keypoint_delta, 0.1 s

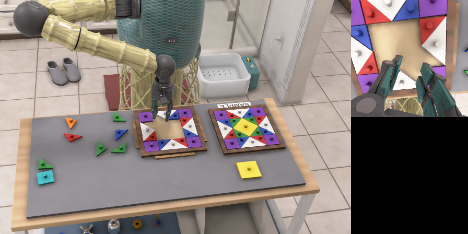R 15 1204 1302, 0 100 -1, -98 0 21, 39. Base. Camera 2124, 4 68 73, 100 -6 0

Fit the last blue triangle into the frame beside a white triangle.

R449499475503499501494499502 B500500500
